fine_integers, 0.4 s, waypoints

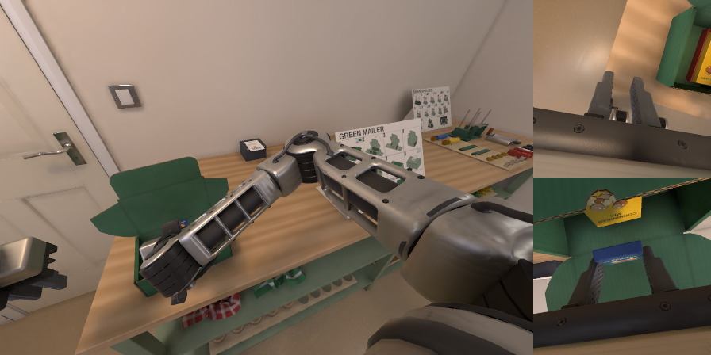R 470 15 113, 82 1 -58, -2 100 0, 47. L 415 219 160, 30 -1 -95, 0 -100 1, 22. Base. Head -29 35. Camera 117 -42 484, 71 -39 -58, -48 -88 0
47011,1466,11265,-185,21843,69,4719,41501,21901,15987,30979,64,4825,2208,0,0,0,-5001,6195

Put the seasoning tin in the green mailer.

47946,1397,6574,-200,21849,80,4242,41527,21895,15969,30981,65,4819,2208,0,0,-1,-4999,6194
